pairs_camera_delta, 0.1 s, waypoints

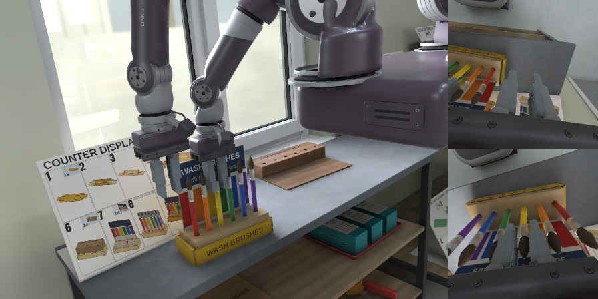R -17 83 894, 11 95 29, -83 24 -50, 21. L -111 76 747, 11 95 29, -83 25 -49, 21. Base. Camera 502, -11 -95 -29

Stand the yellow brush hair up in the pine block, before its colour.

R: position x=-1 y=-7 z=-2 rotation rx=+0.0 ry=-0.8 rz=+0.0 grip=+1 | L: position x=+4 y=-3 z=+0 | base forward=+0 left=+1 turn_left=+0.0
